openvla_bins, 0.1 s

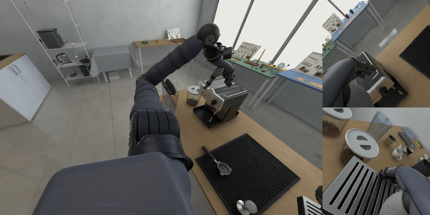R 495 387 317, 4 75 66, 78 38 -49, 96, tips 15 -14 122, 22 112 122, 5 109 125, -12 109 121, -27 101 103. L 264 -103 503, 0 73 68, -99 12 -12, 96, tips 15 12 123, 21 -106 124, 4 -106 125, -13 -107 122, -28 -104 102. Base. Head 80 43. Camera 660, 0 -73 -68

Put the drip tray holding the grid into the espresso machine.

128 128 128 128 128 128 250 128 128 128 128 128 128 128 128 128 128 128 128 128 128 128 128 128 128 128 128 128 255 128 128 128 128 128 128 128 128 128 128 128 128 128 128 128 126 128 135 128 128
